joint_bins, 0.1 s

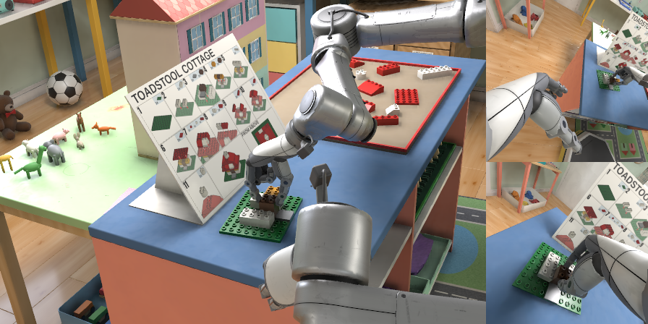R joints 74 43 -83 117 44 -98 119, 638 -100 47, 2 -1 -100, 88 -48 2, 14, tips 15 29 134, 19 70 135, 7 48 68, -11 47 60. L joints 51 69 -41 75 -62 81 -157, 602 299 176, -53 -63 -57, -83 25 50, 104, tips 9 10 133, 25 -112 135, 6 -113 135, -11 -113 131. Torso joints 587. Base. Camera 719 974 716, -3 -88 -48, -100 7 -7

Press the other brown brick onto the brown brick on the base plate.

129 128 129 129 129 127 128 2 127 121 130 128 134 130 128 128 128 128 128 128 128 128 128 128 128 128 128 255 128 128 128 128 128 128 128 128 128 128 128 128 128 128 128 128
